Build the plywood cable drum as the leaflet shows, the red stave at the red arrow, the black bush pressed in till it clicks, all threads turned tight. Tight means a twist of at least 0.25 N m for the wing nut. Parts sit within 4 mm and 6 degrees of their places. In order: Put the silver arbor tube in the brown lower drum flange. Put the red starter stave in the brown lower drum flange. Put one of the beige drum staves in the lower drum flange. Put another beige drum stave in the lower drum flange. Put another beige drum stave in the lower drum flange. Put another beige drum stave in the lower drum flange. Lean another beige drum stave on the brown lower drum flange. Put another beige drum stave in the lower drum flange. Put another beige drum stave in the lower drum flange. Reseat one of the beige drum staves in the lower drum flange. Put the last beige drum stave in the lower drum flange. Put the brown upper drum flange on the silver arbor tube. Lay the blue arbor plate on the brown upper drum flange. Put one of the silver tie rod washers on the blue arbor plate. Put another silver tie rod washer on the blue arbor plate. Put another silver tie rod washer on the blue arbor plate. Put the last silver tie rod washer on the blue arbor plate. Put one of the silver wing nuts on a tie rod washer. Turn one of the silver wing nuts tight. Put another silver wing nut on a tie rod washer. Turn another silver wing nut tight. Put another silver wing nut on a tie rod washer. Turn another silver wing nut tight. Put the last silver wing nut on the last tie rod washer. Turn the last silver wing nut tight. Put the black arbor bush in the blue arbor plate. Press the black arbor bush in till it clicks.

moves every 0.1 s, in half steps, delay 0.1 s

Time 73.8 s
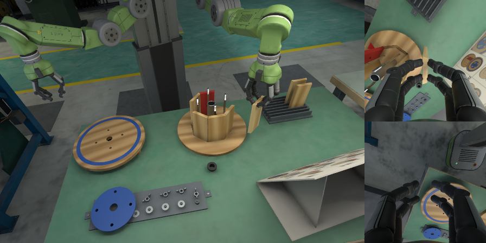C543 R357611423500600500586500551024t519480647i518520646m482520647r482480646e414571470 L550614389500600500577500436004t519510645i518489645m482489645r482510645e532560464

L385500447498464501500
L384498450498464501500
L385498457498462501500
L387498467498462501500
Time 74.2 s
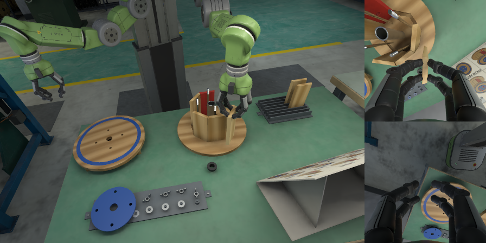C543 R357611423500600500586500551024t519480647i518520646m482520647r482480646e414571470 L526614378500600500591500458004t519510645i518489645m482489645r482510645e521557455

L393500481498464501500
L402500506498466501500
L410500533498466501500
L413500561498464501500
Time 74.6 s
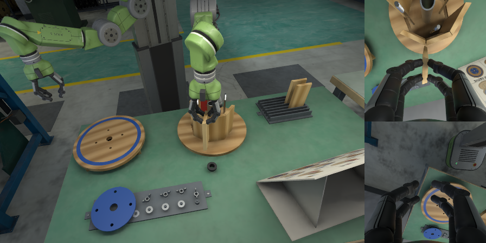C543 R357611422500600500586500551024t519480647i518520646m482520647r482480646e414571470 L504614378500600500599500483004t519510645i518489645m482489645r482510645e511558456

L417500583500462500500
L436502594500466500500
L458504594501472502500
L484508582501480502500
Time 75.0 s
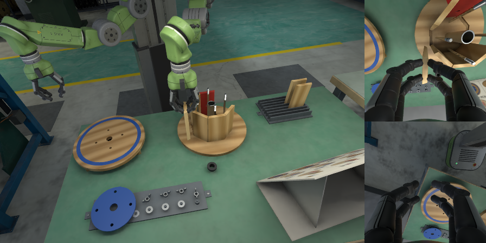C543 R357611423500600500586500551024t519480647i518520646m482520647r482480646e414571470 L490615396500600499600500507004t519510645i518489645m482489645r482510645e506570471

L504510565503486500500
L521512541503492500500
L531512521503496500500
L526510511
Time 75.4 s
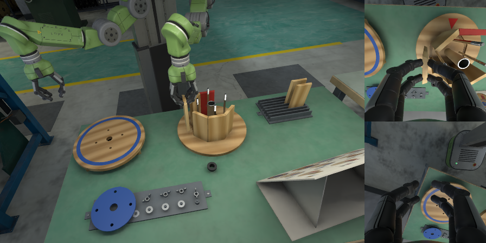C543 R357611423500600500586500551024t519480647i518520646m482520647r482480646e414571470 L493617406500600500599500515004t519510645i518489645m482489645r482510645e508575479

L514504505
hold
hold
L501498504
hold
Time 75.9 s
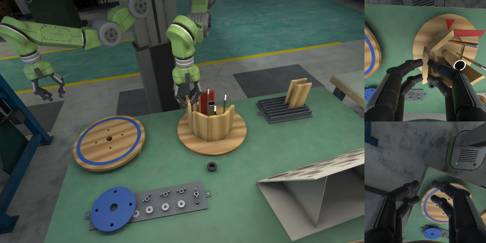C543 R357611423500600500586500551024t519480647i518520646m482520647r482480646e414571470 L494618406500600500599500515004t519510645i518489645m482489645r482510645e509575479

hold
hold
hold
L508512504
L515524506500502500500
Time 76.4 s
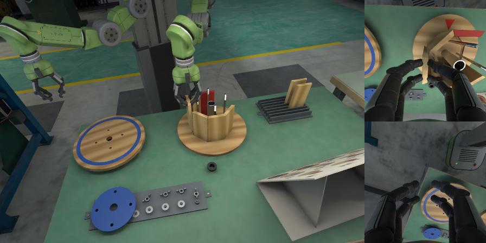C543 R357611423500600500586500551024t519480647i518520646m482520647r482480646e414571470 L494618406500600500599500515004t519510645i518489645m482489645r482510645e509576479

L515528506
L512526506
L508524504
L502522503
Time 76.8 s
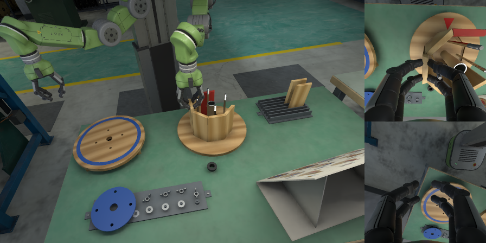C543 R357611423500600500586500551024t519480647i518520646m482520647r482480646e414571470 L497624407500600501599500514004t519510645i518489645m482489645r482510645e510579481

L501512502
hold
hold
Lt500477486i500535477m500535477r500467479
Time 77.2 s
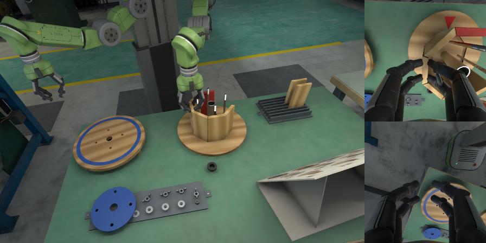C543 R357611423500600500586500551024t519480647i518520646m482520647r482480646e414571470 L497627407500600500599500514005t519511645i518489645m482489645r482511645e510579481

Lt500492496i500513494m500513494r500487494
Lt500501500i500500501m500500501r500500501
Lt500501500i500499500m500499500r500501500
Lt500501500i500499500m500499500r500501500
Lr500500499
L501498502
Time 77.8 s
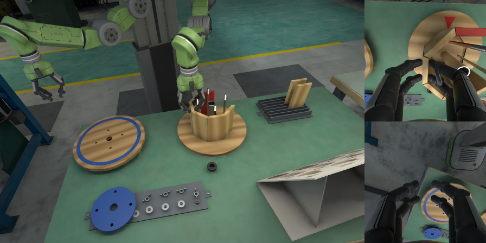C543 R357611423500600500586500551024t519480647i518520646m482520647r482480646e414571470 L497627407500600500599500514010t519513645i518487646m482487646r482513646e510579481

L501480502
L500460503
L494440502500498500500t500499499i500501499m500501499r500499499
L493434500500494500500
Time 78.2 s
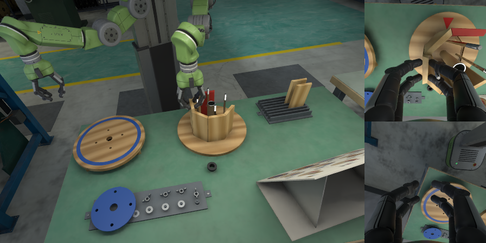C543 R357611423500600500586500551024t519480647i518520646m482520647r482480646e414571470 L497620407500600500599500514010t519513645i518487646m482487646r482513645e510577480

L510442503500486500500r500498499
L533458507500480500500
L564476514500472500500r500498500
L590488522500464500500
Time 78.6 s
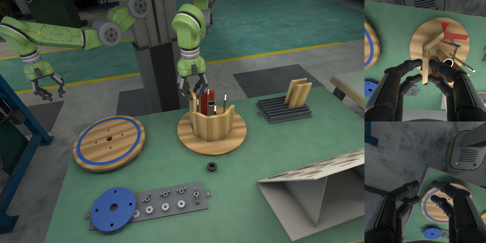C543 R357611423500600500586500551024t519480647i518520646m482520647r482480646e414571470 L503611408500600500596500528010t519513645i518486646m482486645r482513645e512573480

L613498527502458499500
L623504530502454499500i500499500m500500499r500501501
L627510529500454500500t500502501i500498501m500498501r500503501
L627512529500454500500t500503502i500497501m500497502r500504501
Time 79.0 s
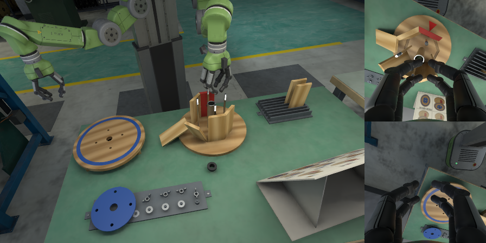C543 R357611423500600500586500551024t519480647i518520646m482520647r482480646e414571470 L528611413499600500582501557010t519513645i518486645m482487645r482513646e522575485

L627512529502454499500
L629512531502454499500t500502501m500498501
L627512529500454497500
L627512529500454497500r500501500
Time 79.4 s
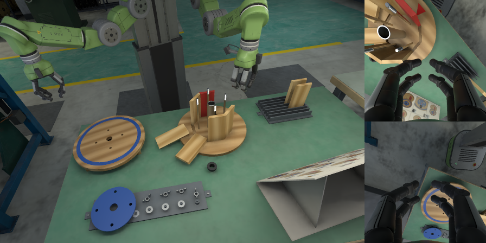C543 R357611423500600500586500551024t519480647i518520646m482520647r482480646e414571470 L555614418499600500559500581015t519516646i518484646m482484647r482515646e531577487

L629512531500454497500
L629512531499454498500
L627510529499454498500
L625510529499454498500
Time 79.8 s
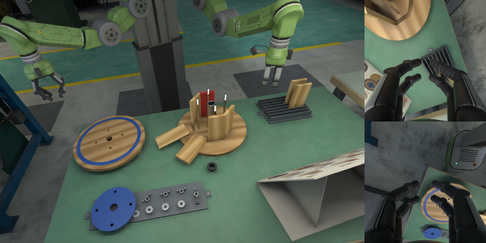C543 R357611423500600500586500551024t519480647i518520646m482520647r482480646e414571470 L582617424499600500528500596015t519516646i518484646m482484647r482516646e543578486

L620510529500456497500
L613510527500458497500
L597508522499464498500
L579506518499472498500
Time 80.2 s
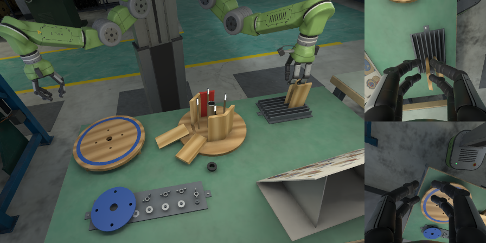C543 R357611423500600500586500551024t519480647i518520646m482520647r482480646e414571470 L605619429499600500498500600015t519516646i518484646m482484647r482516646e555575484

L559504515499478498500
L543502510499484498500
L524502505499492498500
L510500503500496497500
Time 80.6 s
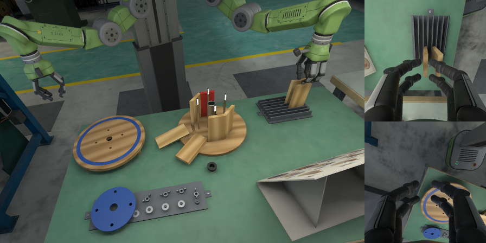C543 R357611423500600500586500551024t519480647i518520646m482520647r482480646e414571470 L615620431499600500486500599015t519516646i518484646m482484647r482516646e561572483

L502498503
hold
hold
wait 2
L497514502498500501500
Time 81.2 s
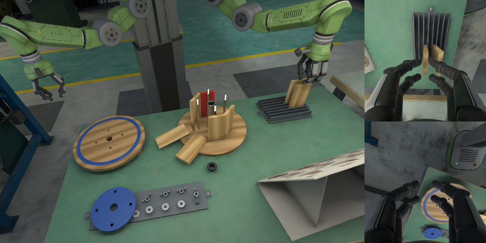C543 R357611423500600500586500551024t519480647i518520646m482520647r482480646e414571470 L616620431500600500486500599015t519516646i518484646m482484647r482516646e561572483

L495530504
L495534504
L497528502
L498516501
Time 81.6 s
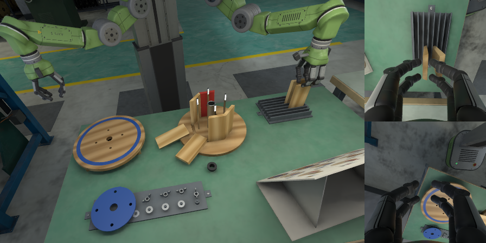C543 R357611423500600500586500551024t519480647i518520646m482520647r482480646e414571470 L615626431500600500485500599015t519516646i518484646m482484647r482516646e560575484

hold
L500498503
hold
Lt500498500i500502500m500503500r500499500
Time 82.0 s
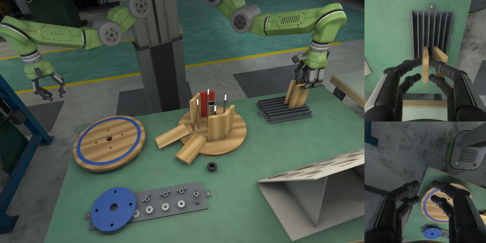C543 R357611423500600500586500551024t519480647i518520646m482520647r482480646e414571470 L615627431500600500486500599015t519516646i518484646m482484647r482516646e560575484

Lt500495500i500504500m500505500r500496500
Lm500505500
Lt500496500i500504500m500505499r500496500
Lt500501500i500499500m500501499r500496500
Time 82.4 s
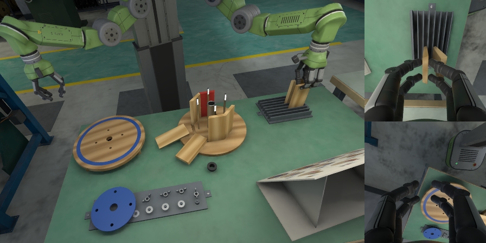C543 R357611423500600500586500551024t519480647i518520646m482520647r482480646e414571470 L615627431500600500486500599009t519513647i518487646m482487647r482513646e560575484

Lt500488495i500517493m500518492r500484493
Lt500476487i500532481m500533480r500469481
Lt500472483i500539474m500540473r500463475
L498496501t500474485i500536477m500537476r500465478
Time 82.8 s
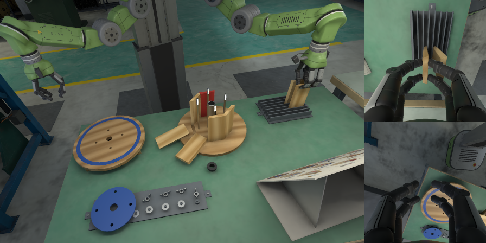C543 R357611423500600500586500551024t519480647i518520646m482520647r482480646e414571470 L615627431500600500485500599005t519510646i518489646m482489646r482511645e560575484

L498480501t499476486i500535478m500535477r500467479
L498462501500502500500i500534478m500535478
L496450501500504500500i500534479r500468480
L487448500500508500500t500477487m500534479
